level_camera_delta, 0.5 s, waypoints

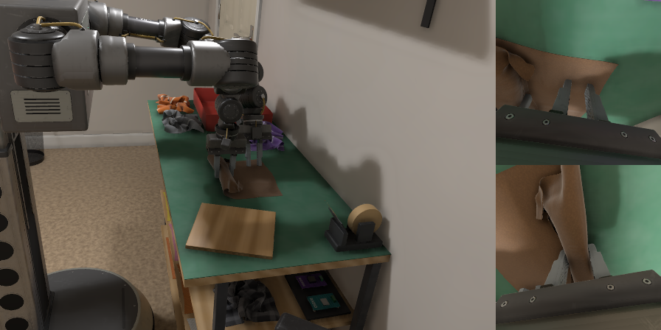R -23 590 1131, 0 100 0, -97 0 -24, 33. L 69 592 1224, 10 92 -39, 97 0 25, 24. Base. Camera 608, 4 44 90, 100 -8 0

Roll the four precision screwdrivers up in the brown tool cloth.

R500498498499500503496 L485470510500500500511 B500500500
